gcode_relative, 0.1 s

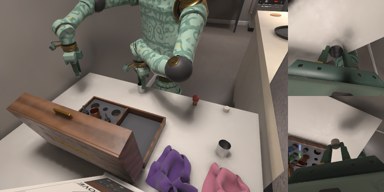R 568 17 157, 1 -1 -100, -36 -93 1, 27. L 274 153 52, 1 0 -100, -9 -100 0, 41. Base. Camera 577 824 584, -32 -70 -64, -89 46 -5

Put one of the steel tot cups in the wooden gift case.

T1 G91 G1 X0.0 Y0.0 Z0.0 A0.0 B0.0 C0.0 S22.2
T2 G91 G1 X0.8 Y0.0 Z1.1 A0.0 B0.0 C0.0 S38.5
